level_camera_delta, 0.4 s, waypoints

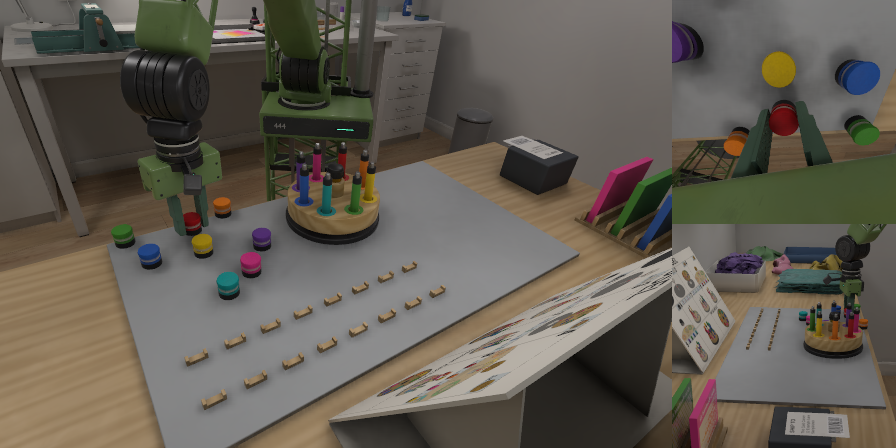R -223 415 563, 0 100 0, -72 0 -69, 30. Base. Camera 442, 3 57 82, 100 -6 0

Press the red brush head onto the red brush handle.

R607394561500500500470 B500500500
